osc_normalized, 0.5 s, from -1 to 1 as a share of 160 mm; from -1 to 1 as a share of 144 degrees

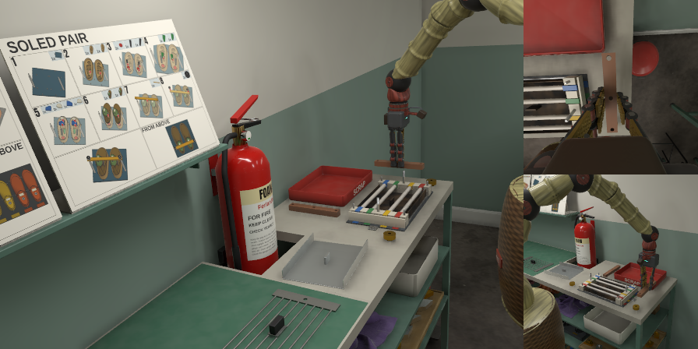R 444 -483 83, 0 1 -100, -31 -95 -1, 23. Base. Camera 463 1263 645, 25 -91 -32, -97 -23 -9

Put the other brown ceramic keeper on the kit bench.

[0.009, -0.065, -0.308, 0.000, 0.000, 0.000, 1.00, 0.000, 0.000, 0.000]
